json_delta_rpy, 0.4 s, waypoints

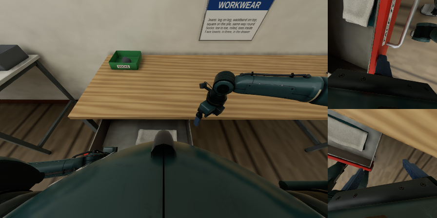R 396 -200 944, 1 0 -100, 57 -82 1, 110. L 251 240 778, 31 -1 -95, -95 1 -31, 0. Base. Head 0 52. Camera 104 0 1384, 62 0 -79, 0 -100 0

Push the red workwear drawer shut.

{"right": {"position": {"x": 1.0, "y": 0.9, "z": 0.0}}, "left": {"position": {"x": 50.0, "y": -0.1, "z": 0.0}, "rotation": {"roll": 0.0, "pitch": -6.9, "yaw": 0.1}}, "base": {"forward": 0.0, "left": 0.4, "turn_left": 0.0}}
